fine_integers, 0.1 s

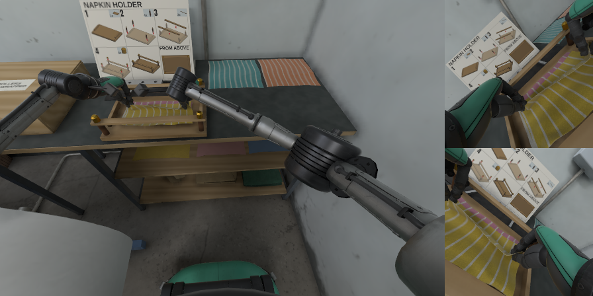R 662 88 59, 22 2 -98, 97 7 22, 0, tips 15 40 125, 24 47 125, 7 50 126, -10 43 56, -22 42 51. L 678 289 60, 21 -6 -98, -95 24 -22, 0, tips 14 -43 125, 25 -49 125, 9 -53 126, -10 -43 56, -22 -42 51. Base. Head -4 44. Camera 144 -6 468, 61 -5 -79, -7 -100 1
66169,8831,5901,20329,21887,2449,0,1527,3962,12523,2445,4711,12468,748,5037,12647,-1040,4317,5603,-2189,4193,5107,67760,28943,6023,-18492,23676,-2699,0,1434,-4344,12542,2464,-4894,12525,890,-5271,12637,-1001,-4326,5556,-2194,-4201,5053,0,0,0,-695,7684

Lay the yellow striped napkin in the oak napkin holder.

66395,8824,5255,20372,21833,2435,0,1797,6502,11464,1945,3702,12002,476,3726,11897,-1055,4349,5585,-2145,4188,5110,67983,28936,5373,-18398,23765,-2706,0,1700,-6952,11508,2021,-3761,12016,563,-4034,11968,-1013,-4353,5540,-2156,-4201,5050,9,0,1,-687,7682
